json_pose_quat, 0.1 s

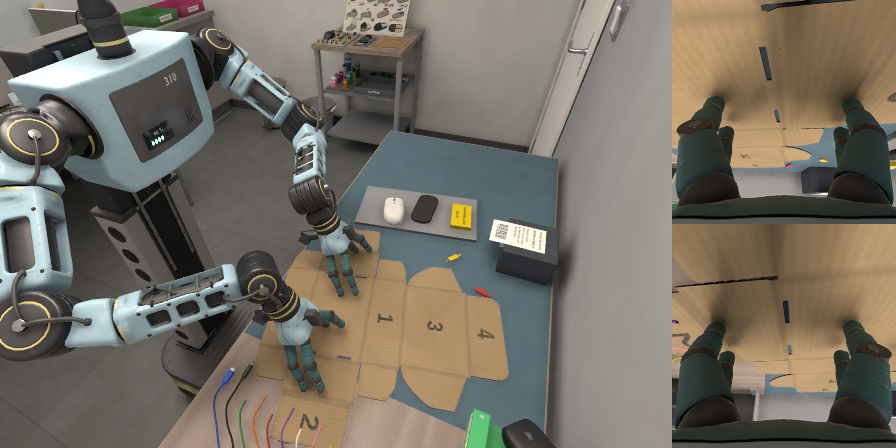R 535 -209 822, 41 4 -91, -10 100 0, 112, tips 18 -67 131, 19 67 131, -19 66 131, -19 -66 131. L 522 10 822, 41 4 -91, -9 100 0, 112, tips 18 67 131, 19 -68 130, -19 -66 131, -19 66 131. Base. Camera 724 -505 1467, -32 67 -67, 92 38 -6
{"right": {"position": [0.535, -0.209, 0.822], "rotation": [0.211, -0.047, 0.976, 0.011], "gripper": 0.112, "thumb": [0.018, -0.067, 0.131], "index": [0.019, 0.067, 0.131], "middle": [-0.019, 0.066, 0.131], "ring": [-0.019, -0.066, 0.131]}, "left": {"position": [0.522, 0.010, 0.822], "rotation": [0.211, -0.045, 0.976, 0.010], "gripper": 0.112, "thumb": [0.018, 0.067, 0.131], "index": [0.019, -0.068, 0.130], "middle": [-0.019, -0.066, 0.131], "ring": [-0.019, 0.066, 0.131]}, "base": [0.000, 0.000, 0.000]}

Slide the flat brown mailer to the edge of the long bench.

{"right": {"position": [0.528, -0.210, 0.819], "rotation": [0.207, -0.049, 0.977, 0.013], "thumb": [0.020, -0.065, 0.132], "index": [0.019, 0.066, 0.131]}, "left": {"position": [0.514, 0.010, 0.818], "rotation": [0.206, -0.049, 0.977, 0.011], "gripper": 0.105, "thumb": [0.020, 0.067, 0.131], "index": [0.019, -0.065, 0.132]}}
